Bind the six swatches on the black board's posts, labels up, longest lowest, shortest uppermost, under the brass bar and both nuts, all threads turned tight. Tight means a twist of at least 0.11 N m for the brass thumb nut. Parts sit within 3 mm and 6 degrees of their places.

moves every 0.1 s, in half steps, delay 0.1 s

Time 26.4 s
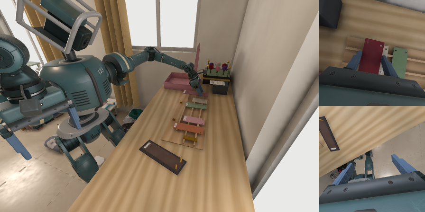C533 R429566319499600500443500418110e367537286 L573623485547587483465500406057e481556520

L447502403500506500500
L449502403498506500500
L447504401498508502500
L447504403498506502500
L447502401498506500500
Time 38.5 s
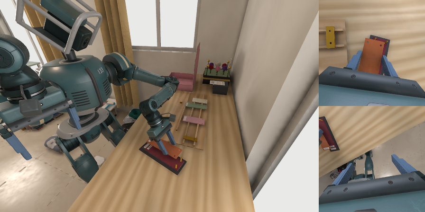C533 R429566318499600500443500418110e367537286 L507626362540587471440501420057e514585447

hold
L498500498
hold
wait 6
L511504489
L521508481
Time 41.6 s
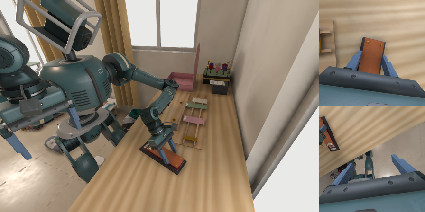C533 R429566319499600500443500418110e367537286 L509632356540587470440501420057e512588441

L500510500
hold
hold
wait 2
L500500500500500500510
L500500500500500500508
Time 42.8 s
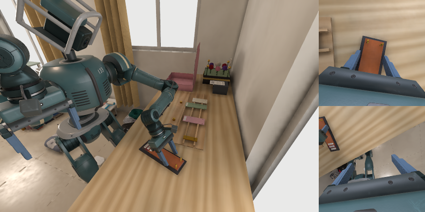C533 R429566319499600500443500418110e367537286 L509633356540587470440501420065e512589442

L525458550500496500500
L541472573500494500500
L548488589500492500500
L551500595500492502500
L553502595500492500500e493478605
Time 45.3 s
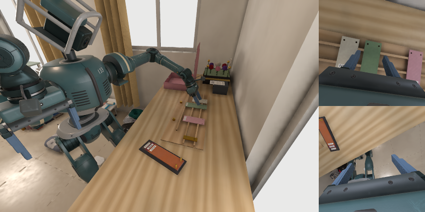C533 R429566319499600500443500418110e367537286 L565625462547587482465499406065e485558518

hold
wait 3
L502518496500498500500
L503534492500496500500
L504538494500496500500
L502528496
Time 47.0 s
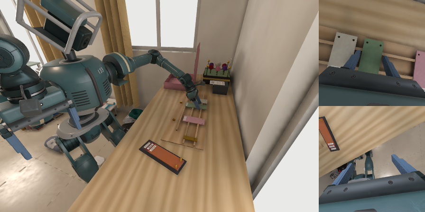C533 R429566319499600500443500418110e367537286 L566633461547587484468500405065e487560516

hold
hold
L500488498
L498466498500500500493
L489452483500502500504
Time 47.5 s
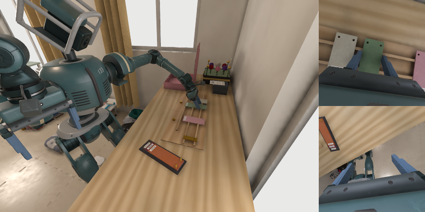C533 R429566319499600500443500418110e367537286 L566632461547587484468500405057e487560516

L473456454500504500500
L459472429500506500500
L450490415500508500500
L446500409500508500500
L444504408500508500500
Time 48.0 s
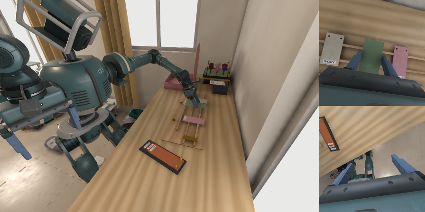C533 R429566319499600500443500418110e367537286 L557623448547587482464500407057e488561515

L446504407498508500500e540524465
L446502407498508502500
L446500407500510500500
L444504408500510500500
L444504408498508500500
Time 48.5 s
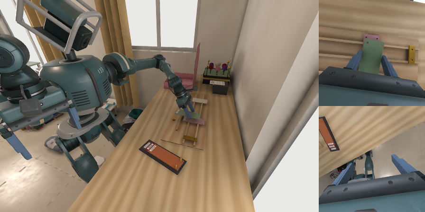C533 R429566319499600500443500418110e367537286 L542624422545587478456500410057e499568505

L444504410498508502500
L444502410500508502500
L446502407500508500500e538532415
L446504407500508500500e534526409
L444504410500508500500e528526404
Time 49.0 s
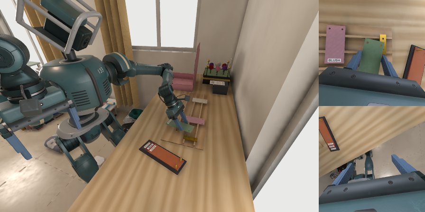C533 R429566319499600500443500418110e367537286 L527625397543587475449500414057e510578485

L444502410498508500500e519526402
L444502410498510500500
L444502412500510500500
L444504414500508500500
L453502425500506500500
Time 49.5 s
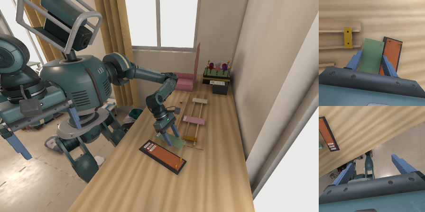C533 R429566319499600500443499418110e367537286 L512626373540587471442500418057e514585458

L466500446500506500500
L480500469
hold
L500502498
hold
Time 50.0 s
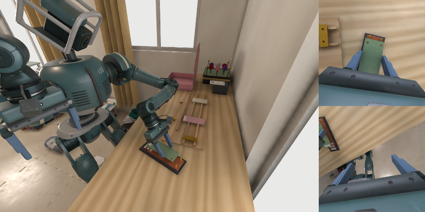C533 R429566319499600500443500418110e367537286 L505627360539587470439500421057e513587444

L500500500
hold
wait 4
L511504489
L521508481
L521508481
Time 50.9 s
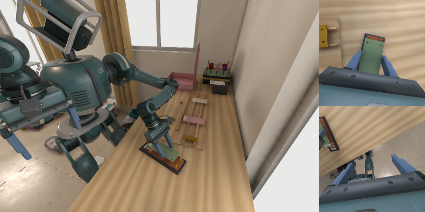C533 R429566319499600500443500418110e367537286 L506627359539587470439500421057e513587443

L517508485
L509506491
L504504498
L500502502
L500502502
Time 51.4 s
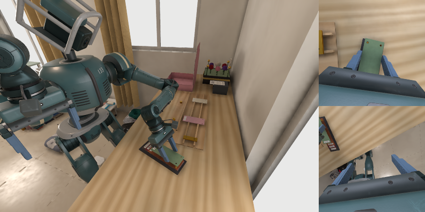C533 R429566319499600500443500418110e367537286 L509629356539587470439500421057e513587442

L498502500
L498502500
L498502500
L500504498
hold
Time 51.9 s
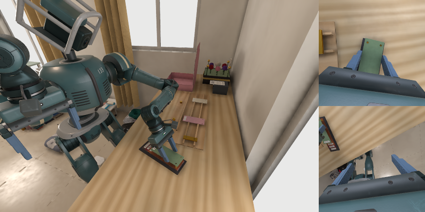C533 R429566319499600500443500418110e367537286 L509629356540587470439500421057e513588442

L502504500
hold
L500500502
L498502500
hold
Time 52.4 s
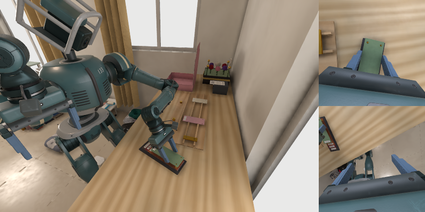C533 R429566319499600500443500418110e367537286 L509630356539587470439500421057e512588442

L500508500
L500514500
L500516500
L500514500
hold
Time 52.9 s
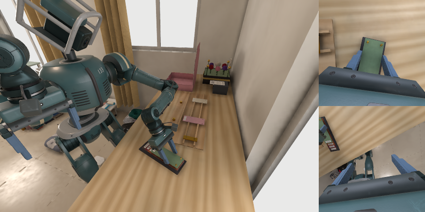C533 R429566319499600500443500418110e367537286 L509633356539587470439500421057e512589442

hold
L500500500
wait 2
L500500500500500500510
L500500500500500500508
hold
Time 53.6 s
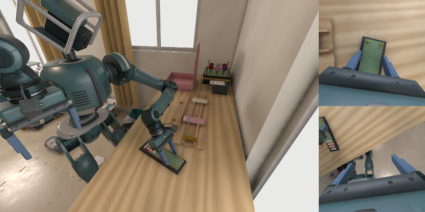C533 R429566319499600500443500418110e367537286 L509634356539587470439500421064e512590442

hold
L500488500
L500468502e508480497
L511456517500498500500
L529456542500494500500
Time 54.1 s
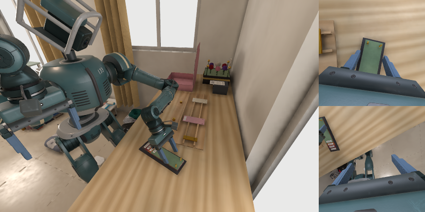C533 R429566319499600500443500418110e367538286 L509629356539587470439500421065e513588442

L545470565500490500500
L551488577500488500500
L556502584500488500500
L556504586500490500500
L556504586500488500500
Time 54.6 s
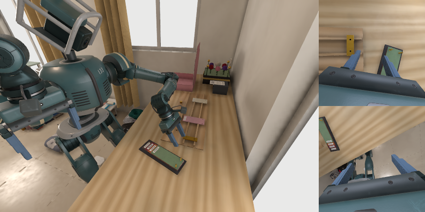C533 R429566319499600500443500418110e367538286 L522624376542587473447500415065e515583460

L556504584502488500500e488476583
L556502586502488500500
L556502586500488500500
L556504586500490500500
L556504586500490500500
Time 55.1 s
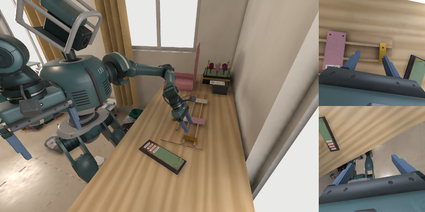C533 R429566319499600500443500418110e367537286 L537625399545587478457500410065e511578483

L556504584500488500500
L554504583502488500500
L545502571502490500500
L531500550500494498500
L518500529500496500500
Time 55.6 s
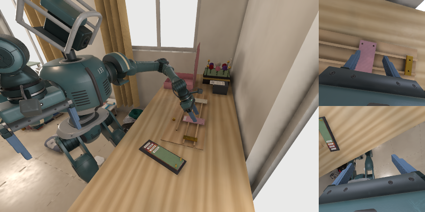C533 R429566319499600500443500418110e367537286 L550626420547587483466500406065e503572499

L507500512
hold
hold
hold
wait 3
L498520498
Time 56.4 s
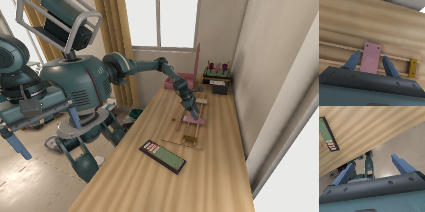C533 R429566319499600500443500418110e367537286 L552626423547587483467500406065e501571501

L498538498500498498500
L498538498
L498528498500500500500
L498516500
hold
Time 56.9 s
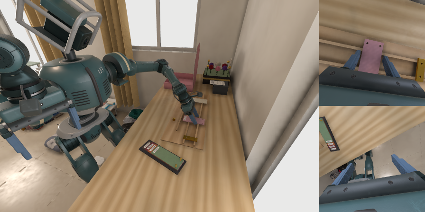C533 R429566319499600500443500418110e367537286 L551633423547587484468500405065e502573500

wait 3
L500500500
hold
hold
L500500500500500500488
hold
hold
L500500500500500500493
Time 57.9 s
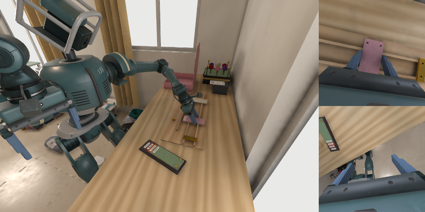C533 R429566319499600500443500418110e367537286 L551633423547587484468500405057e502573501

L500490498
L500470498
L489456485500502500500
L471456462500506500500e515494481
L456468439500508500500e524502466
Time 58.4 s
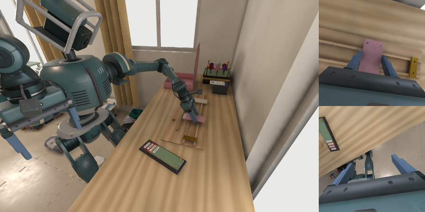C533 R429566319499600500443500418110e367537286 L550627420547587483466500406057e502572500

L447486427500510500500
L440500420500512500500
L438506418500512500500
L438506420500512500500
L438504420498512500500
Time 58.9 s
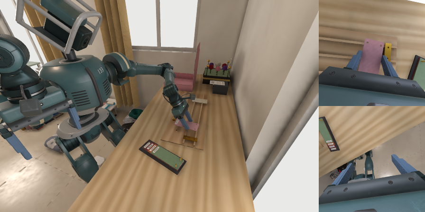C533 R429566319499600500443500418110e367537286 L534625400545587479457501410057e509577487

L440504420498512500500e521520424
L438504418500512500500
L438502418500512500500
L438504420500512502500
L440504420498512502500
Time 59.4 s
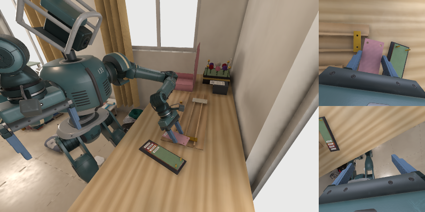C533 R429566319499600500443500418110e367537286 L518626377543587474447500415057e514583465

L443504424498512500500
L450502435500510500500
L463500454500506500500
L480500473500504500500
L491500489
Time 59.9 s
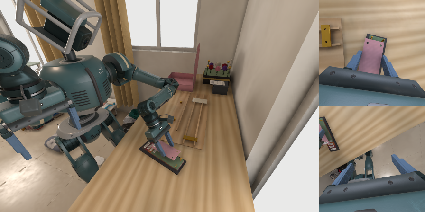C533 R429566319499600500443500418110e367537286 L505627360540587470440500420057e513587445

L498500498
hold
hold
hold
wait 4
L511504489
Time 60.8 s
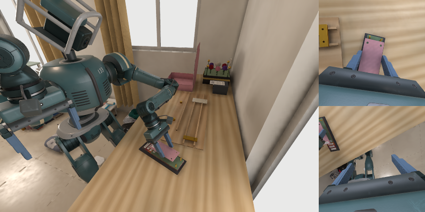C533 R429566319499600500443500418110e367537286 L505627360540587470439500421057e513588444

L523508480
L521508479
L515508485e501492492
L509506491e502494496
hold
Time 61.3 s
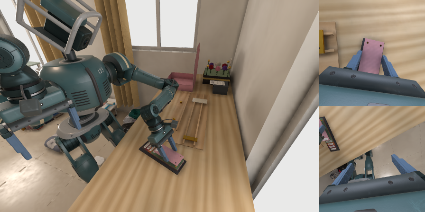C533 R429566319499600500443500418110e367537286 L509629356540587470439500420057e513587442

L500502500
hold
L498504502
hold
L498502498
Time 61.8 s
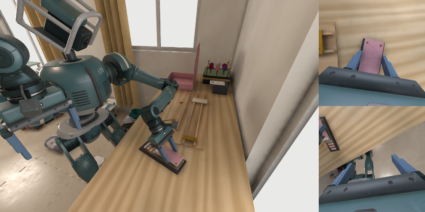C533 R429566319499600500443500418110e367537286 L509629356540587470439500421057e513587442

L500502498
L500504498
L502504500
hold
L500500502
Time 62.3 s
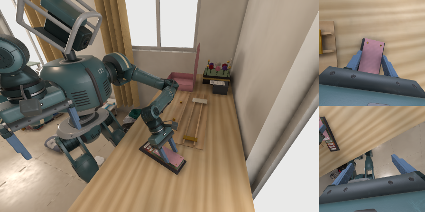C533 R429566319499600500443500418110e367537286 L509630356540587470439500420057e513588441

hold
L500504500
L500514500
L500520500
L500514500
hold
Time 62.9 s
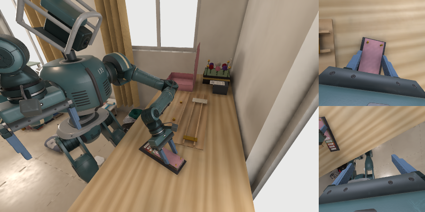C533 R429566319499600500443500418110e367537286 L509633356540587470439500420057e512589442

hold
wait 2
L500500500500500500510
L500500500500500500508
hold
hold
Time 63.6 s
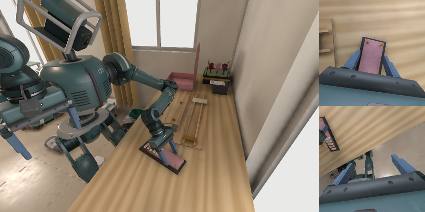C533 R429566319499600500443500418110e367537286 L509633356540587470439500420065e512589442

L500486502
L502464504
L512452523500498500500
L530458554500496500500
L544474581500494500500
